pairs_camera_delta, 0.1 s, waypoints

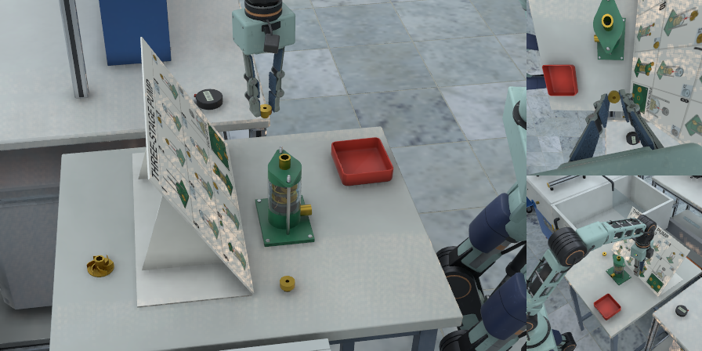R 2 -135 1599, 1 78 62, -91 27 -32, 25. Base. Camera 1059, 0 -78 -62

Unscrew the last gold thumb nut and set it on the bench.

position x=-6 y=+49 z=+67 rotation rx=+0.6 ry=+34.1 rz=+27.1 grip=-11
